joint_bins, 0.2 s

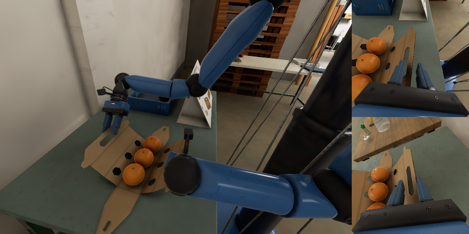R joints 22 22 71 48 -91 104, 597 -245 106, 29 69 -67, 85 -50 -15, 33. L joints -18 -2 101 49 -100 82, 344 -43 104, -29 -69 -66, -85 50 -15, 33. Torso joints 756. Base. Camera 488 304 521, -24 -81 -54, -97 24 7

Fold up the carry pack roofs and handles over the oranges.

126 109 176 131 106 155 199 124 146 126 130 126 138 199 128 128 128 128
